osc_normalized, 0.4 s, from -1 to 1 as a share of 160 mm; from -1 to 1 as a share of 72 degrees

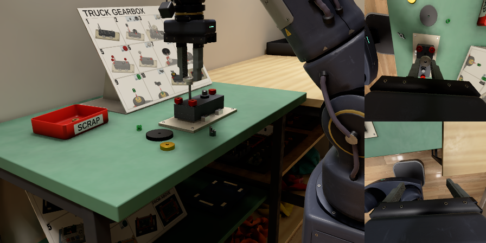R 266 -276 218, 0 0 -100, 0 -100 0, 110. L 469 62 113, 0 0 -100, 100 3 0, 28. Camera -22 703 263, 60 -74 -31, -78 -62 -3

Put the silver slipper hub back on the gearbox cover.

[0.002, 0.000, -0.001, 0.000, 0.000, 0.000, -1.00, -0.001, -0.002, -0.061, 0.000, 0.000, 0.000, 0.68]
